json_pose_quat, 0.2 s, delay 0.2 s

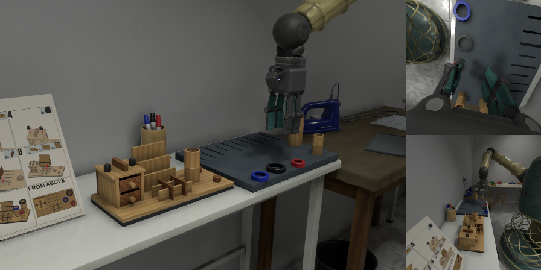R 546 -102 119, 1 0 -100, 97 -25 1, 48. Camera 21 766 377, 65 -71 -28, -73 -68 2
{"arm": {"position": [0.546, -0.102, 0.119], "rotation": [0.003, 0.791, 0.612, 0.005], "gripper": 0.048}}

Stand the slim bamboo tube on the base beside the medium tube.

{"arm": {"position": [0.520, -0.194, 0.114], "rotation": [0.005, 0.805, 0.593, 0.003]}}
